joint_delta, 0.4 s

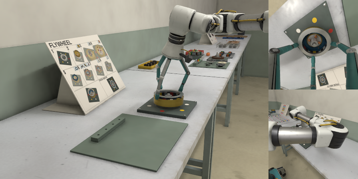R joints 93 42 -87 132 72 -102 58, 537 -130 66, 25 -16 -95, 85 51 14, 94, tips 0 -67 200, 65 38 199, -15 9 199. Torso joints 257. Base. Camera 209 900 356, 39 -88 -26, -91 -41 0

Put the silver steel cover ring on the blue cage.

R498501498501497501500485t500506500i494493501m500500500 B500500500
